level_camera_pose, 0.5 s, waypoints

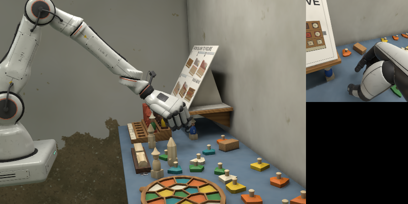R 84 358 1423, 25 91 34, 80 0 -61, 24, tips 21 34 177, 22 99 178, 9 62 105, -14 57 94, -30 55 85. Base. Camera 433, -1 17 99, 100 8 0
R521589606525591534580500439024t500500500i500500500m500500500r500500500l500500500 B500500500

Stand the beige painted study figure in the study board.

R530595617530587540579500439024i500499500m500500499
